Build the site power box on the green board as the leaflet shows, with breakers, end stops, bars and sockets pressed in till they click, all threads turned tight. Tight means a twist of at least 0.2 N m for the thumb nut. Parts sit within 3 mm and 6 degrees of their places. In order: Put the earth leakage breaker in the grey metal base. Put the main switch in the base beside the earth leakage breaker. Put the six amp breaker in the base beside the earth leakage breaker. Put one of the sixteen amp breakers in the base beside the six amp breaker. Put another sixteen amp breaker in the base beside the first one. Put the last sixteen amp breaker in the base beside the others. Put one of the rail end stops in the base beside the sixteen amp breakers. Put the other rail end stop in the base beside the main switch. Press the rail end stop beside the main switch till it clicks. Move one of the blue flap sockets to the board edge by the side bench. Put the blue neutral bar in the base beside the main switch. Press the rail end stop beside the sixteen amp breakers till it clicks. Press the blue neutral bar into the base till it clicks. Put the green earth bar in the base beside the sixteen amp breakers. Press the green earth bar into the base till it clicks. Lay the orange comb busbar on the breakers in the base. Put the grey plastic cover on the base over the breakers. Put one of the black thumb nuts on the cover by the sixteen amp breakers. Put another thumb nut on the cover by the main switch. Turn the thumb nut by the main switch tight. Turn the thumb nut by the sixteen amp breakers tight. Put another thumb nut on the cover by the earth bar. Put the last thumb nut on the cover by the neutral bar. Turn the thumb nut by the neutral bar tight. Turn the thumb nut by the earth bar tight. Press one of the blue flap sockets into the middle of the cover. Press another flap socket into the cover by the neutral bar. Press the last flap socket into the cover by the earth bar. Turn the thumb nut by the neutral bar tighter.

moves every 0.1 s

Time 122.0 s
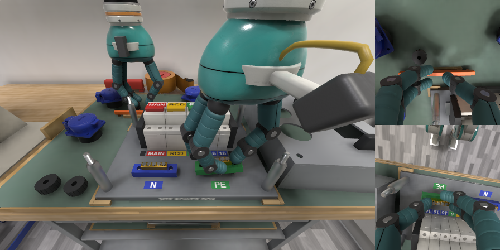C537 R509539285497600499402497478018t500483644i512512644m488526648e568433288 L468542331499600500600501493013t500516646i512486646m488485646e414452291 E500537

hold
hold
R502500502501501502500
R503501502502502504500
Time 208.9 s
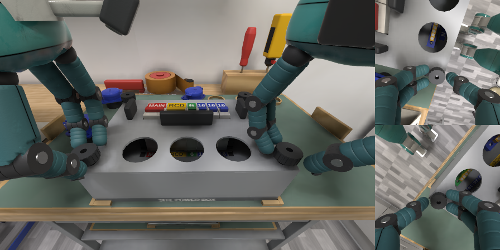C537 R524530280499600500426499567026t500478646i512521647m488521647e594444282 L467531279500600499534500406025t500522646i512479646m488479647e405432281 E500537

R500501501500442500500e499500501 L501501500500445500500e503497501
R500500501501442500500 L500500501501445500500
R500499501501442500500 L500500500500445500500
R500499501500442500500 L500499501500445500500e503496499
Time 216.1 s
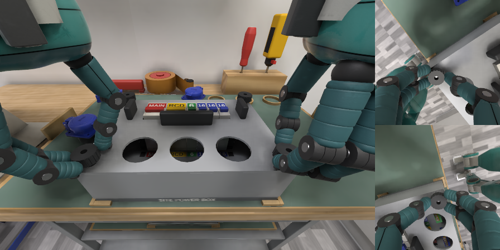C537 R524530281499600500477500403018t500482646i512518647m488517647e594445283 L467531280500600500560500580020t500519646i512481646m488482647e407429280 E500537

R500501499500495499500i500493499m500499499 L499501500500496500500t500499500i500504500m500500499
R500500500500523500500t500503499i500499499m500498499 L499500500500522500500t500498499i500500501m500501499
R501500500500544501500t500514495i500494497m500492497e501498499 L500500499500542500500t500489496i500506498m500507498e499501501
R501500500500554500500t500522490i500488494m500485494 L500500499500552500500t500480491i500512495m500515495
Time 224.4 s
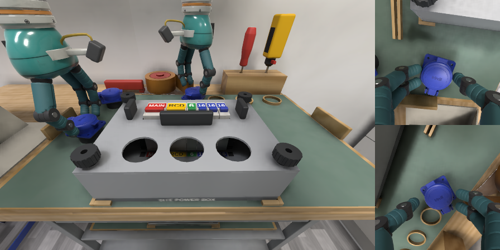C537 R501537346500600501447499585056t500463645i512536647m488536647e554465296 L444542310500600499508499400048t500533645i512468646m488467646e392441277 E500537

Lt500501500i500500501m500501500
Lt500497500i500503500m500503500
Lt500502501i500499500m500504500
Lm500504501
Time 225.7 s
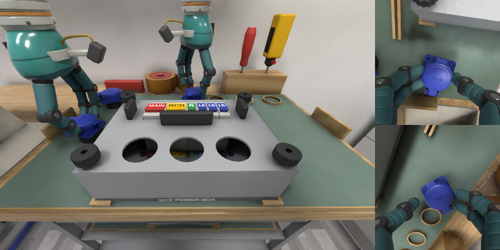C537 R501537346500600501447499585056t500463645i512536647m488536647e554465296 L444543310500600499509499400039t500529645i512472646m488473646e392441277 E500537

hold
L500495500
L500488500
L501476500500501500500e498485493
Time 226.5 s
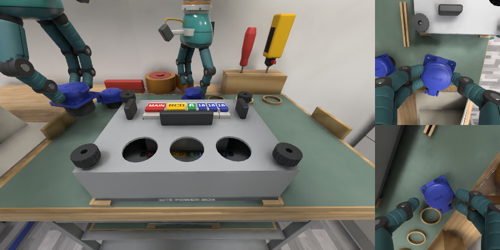C537 R501537346500600501447499585056t500463645i512536647m488536647e554464296 L449523307500600500495500400039t500529645i512472646m488473646e392431272 E500537

L544472479500534500500
L549482477500539500500
L551493475500540500500
L551504475499540500500e540500521
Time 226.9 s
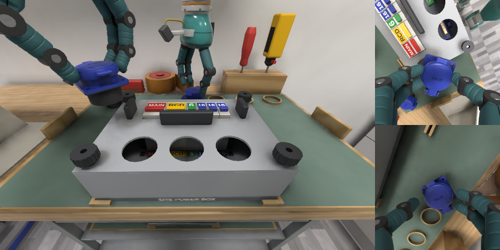C537 R501537346500600501447499585056t500463645i512536647m488536647e554464296 L470514297500600500442500419039t500529645i512472646m488473646e404427278 E500537

L550510476499540500500e543502520
L547515478500536499500
L541517480500531499500
L528515485500523499500
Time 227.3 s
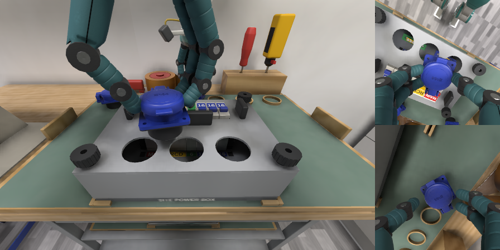C537 R501537346500600501447499585056t500463645i512536647m488536647e554465296 L490521287500600499408499462039t500529645i512472646m488473646e423430286 E500537

L517508492500514499500
L507503497500506499500
L502501499
hold
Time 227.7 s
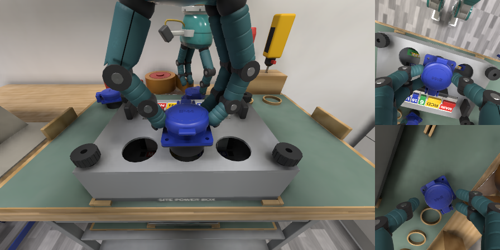C537 R501537346500600501447499585056t500463645i512536647m488536647e554465296 L495523285501600499403501474039t500529645i512472646m488473646e427433288 E500537

hold
L500500500500500500500
L500501500501501500500
hold
L500502501501501501500
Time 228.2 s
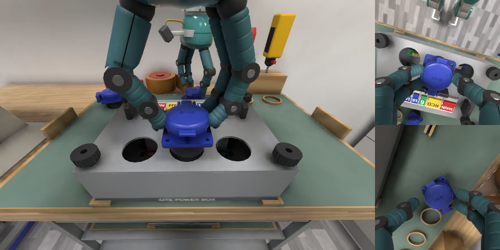C537 R501537346500600501447499585056t500463645i512536647m488536647e554465296 L495523285501600500403501475039t500529645i512472646m488473646e427433288 E500537

L500505501
L500509500
L500510500
L500510500e503503502
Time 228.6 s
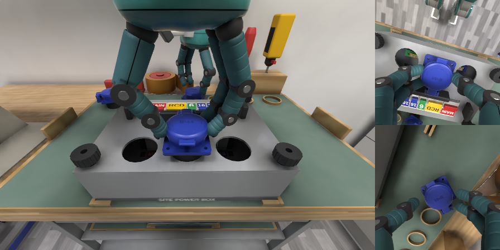C537 R501537346500600501447499585056t500463645i512536647m488536647e554465296 L495527285500600501403500476039t500529645i512472646m488473646e428434289 E500537

L500510500e504503502
L500510500e503505502
L500510500e502505502
L500508500
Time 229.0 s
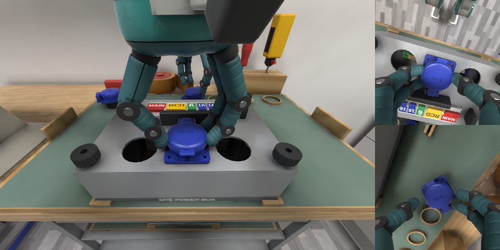C537 R501537346500600501447499585056t500463645i512536647m488536647e554464296 L495530286500600501403500476039t500529645i512472646m488473646e430436290 E500537

L500510500
L500512500
hold
Lt500480495m500514497
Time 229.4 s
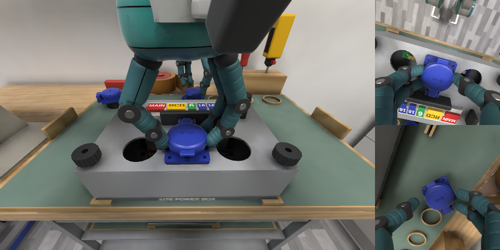C537 R501537346500600500447499585056t500463645i512536647m488536647e554465296 L495531286500600501403500476039t500530644i512473645m488474646e430436290 E500537

L499506500
L499502500
L499498500
L500496500
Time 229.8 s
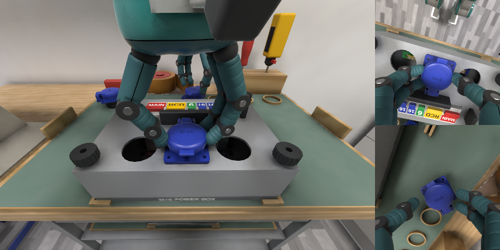C537 R501537346500600500447500585056t500463645i512536647m488536647e554465296 L495530285500600501403500476039t500529645i512472646m488473646e429436290 E500537

L500496500
hold
hold
hold
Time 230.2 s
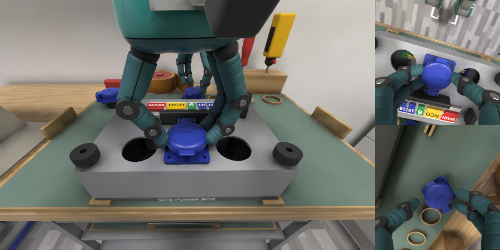C537 R501537346500600501447499585056t500463645i512536647m488536647e554464296 L495530285500600501403500476039t500528645i512472646m488472647e429436290 E500537

R499505500 L500499500t500486496i500512497m500512497
R499509500t500504500i500496500m500496500 L500501500t500495499i500504499m500504499
R499510500499500500500t500505499m500496499 Lt500501500i500499500m500499500
R500509500t500503500i500497500m500497500 Lt500502500i500498500m500498500
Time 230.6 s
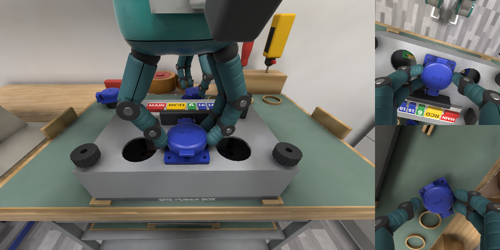C537 R501539346500600500447500585051t500465645i512534647m488534647e553466296 L495530285500600501403500476041t500530645i512471646m488472647e429436290 E500537

Rt500506499i500495499m500495499 Lt500503500i500497500m500497500
Rt500500501i500499500m500499500 Li500497500m500497500
R500500500t500503500i500496500m500496500 Lt500502500
R500501500t500504500i500496500m500496500 Li500499500m500498500
Rt500505500i500495500 Lt500501500
Rt500499500i500499500m500501500 Lt500501500
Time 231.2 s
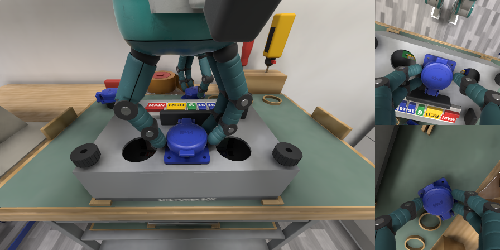C537 R501541346500600500447500585042t500470646i512529647m488529646e553467296 L495530285500600501403500476048t500533645i512468646m488468647e429436290 E500537

Rt500507498i500495499m500495499 Li500499500
Rt500514496i500490498m500489498
Rt500520494i500485496m500484496
hold
R500501500t500520494i500485496m500485496
hold
Ri500485496
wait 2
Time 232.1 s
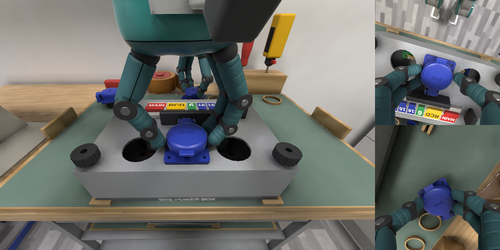C537 R501541346500600500447500585039t500472645i512528646m488528646e553467296 L495530285500600501403500476049t500533645i512467646m488468647e429436290 E500537

L500494501t500504500i500496500m500496500
L499486501500499500500
L495479505500493500500
L489477510500485500500e486484491
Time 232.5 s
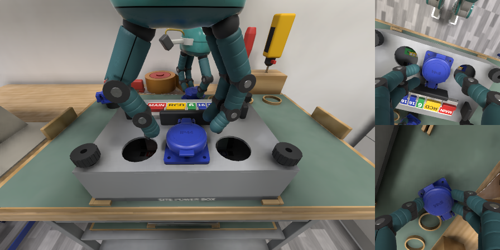C537 R501541346500600500447500585039t500472645i512528646m488528646e553467296 L494525286500600501404500472055t500537645i512464646m488465647e427433288 E500537

L481484519500474500500e481487491
L473492526500465500500e477494492
L468498530500460500500e475499493
L467500532500457500500e477498492
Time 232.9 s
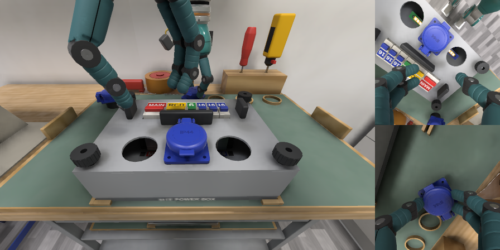C537 R501541346500600500447500585039t500472645i512528646m488528646e553467296 L485520295500600501423500436056t500537645i512464646m488464647e417429285 E500537

L467502532500456500500e480500493
R500500500 L467502532500456500500e481500493
R500496500 L466503532500456500500e483502494
R500488500 L466502532500456500500e486502495
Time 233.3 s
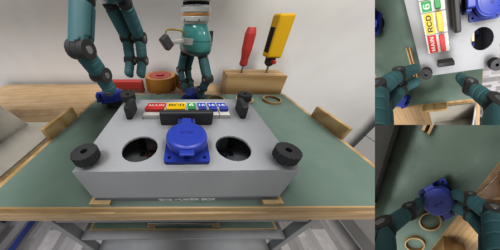C537 R501541346500600500447500585039t500472645i512528646m488528646e553467296 L468521311499600500489500401056t500537645i512464646m488464647e408430282 E500537

R499474499 L467502532500456500500e489502496
R499465496 L467503532501457500500e491503497
R496457487500497500500 L469502530501460500500
R492456474500493500500 L472502526500464500500
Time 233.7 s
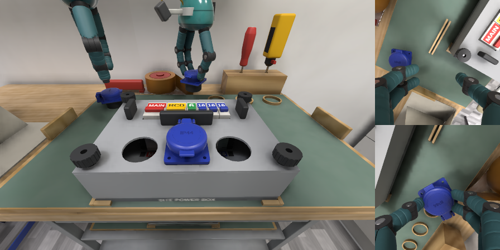C537 R500526344500600500446500584039t500472645i512528646m488528646e556458295 L454522325499600500552500415056t500537645i512464646m488464647e404431280 E500537

R486462460500489500500e514471496 L480502518500473500500
R483471450499487500500e512474495 L488501511501483501500
R482483443499485500500e508483496 L494500505501493501500
R481492442499484500500e503489497
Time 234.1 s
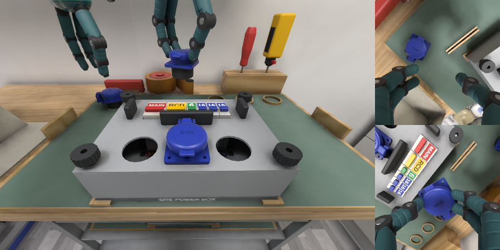C537 R494513326500600501433499574039t500472645i512528646m488528646e561447293 L448522330499600500574501433056t500537645i512464646m488464647e403432280 E500537

R481498442499485500500e497492499 L500501500500500500500
R481500442499485500500e492494500
R482501445499486500500e488496500
R483503451499487500500e485497499
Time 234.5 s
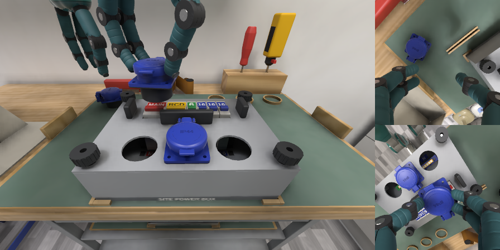C537 R486512300500600500417500556039t500472645i512528646m488528646e558444293 L447522330499600500574501433056t500537645i512464646m488464647e403432280 E500537

R488512463499490500500
R492519476499493500500
R496520488
R499514497
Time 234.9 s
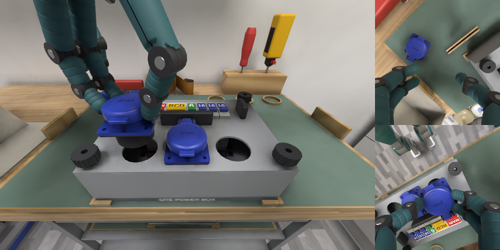C537 R481519286500600500410500544039t500472645i512528646m488528646e553447294 L447523330499600500574501433056t500537645i512464646m488464647e403432280 E500537

R500507499
hold
R500500500
hold
hold
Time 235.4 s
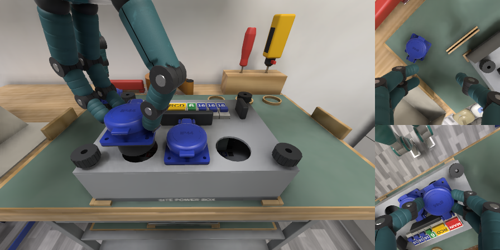C537 R481521285500600500410500544039t500472645i512528646m488528646e553448294 L447523330499600500574501433056t500537645i512464646m488464647e403432280 E500537

hold
R501500500501500501500
R501501500501501501500
R501501499501501500500
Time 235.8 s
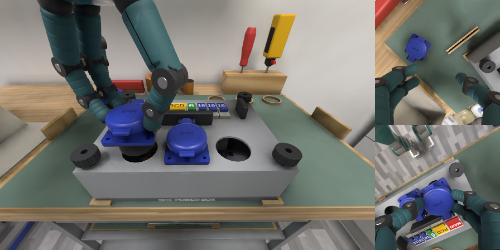C537 R481522286499600501411499545039t500472645i512528646m488528646e554448294 L447523330499600500574501433056t500537645i512464646m488464647e403432280 E500537

R501502499501501500500
R501505499501501500500
R501509500
R500511500
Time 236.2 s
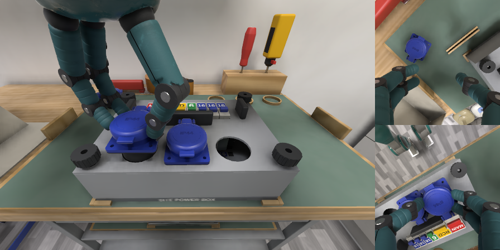C537 R481525285499600502411499546039t500472645i512528646m488528646e554449294 L447523330499600500574501433056t500537645i512464646m488464647e403432280 E500537

R499511500
R499510500
R500510500
R501510500
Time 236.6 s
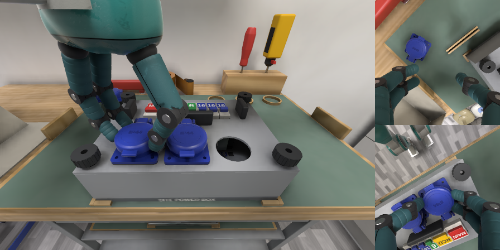C537 R481529285499600502411499546039t500472645i512528646m488528646e553452295 L447523330499600500574501433056t500537645i512464646m488464647e403432280 E500537

R500509500
R500510500
R501512500
hold
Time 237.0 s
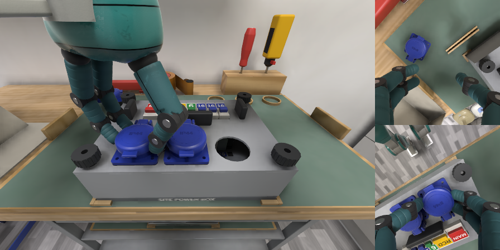C537 R481530286499600502411498546039t500472645i512528646m488528646e553453295 L447523330499600500574501433056t500537645i512464646m488464647e403433280 E500537

R501510500
R501506500
R501502500
R501499500
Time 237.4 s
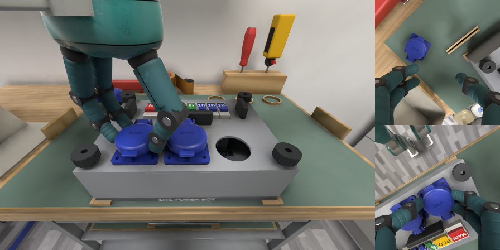C537 R481529285499600502411499546039t500472645i512528646m488528646e553453295 L447523330499600500574501433056t500537645i512464646m488464647e403433280 E500537

R500496500e500493499
R500496500
R500496500
hold
